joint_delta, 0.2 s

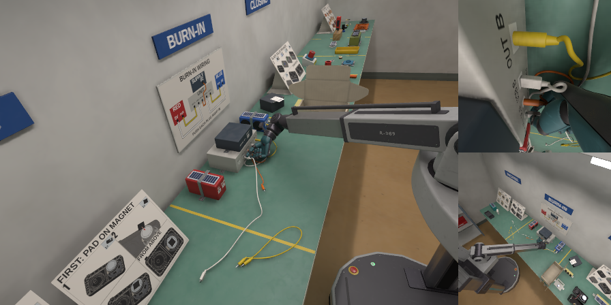R joints 43 71 277 57 -84 87, 717 -334 49, 73 68 5, -12 20 -97, 0, tips 10 47 121, 16 63 122, 6 34 71, -8 29 63, -17 31 56. Torso joints 702. Base. Camera 452 616 785, 29 -76 -58, -96 -25 -15

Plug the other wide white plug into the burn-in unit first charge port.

R496503506505502501500t513540471i509456476m501498498r500500499l501500501 B500500500
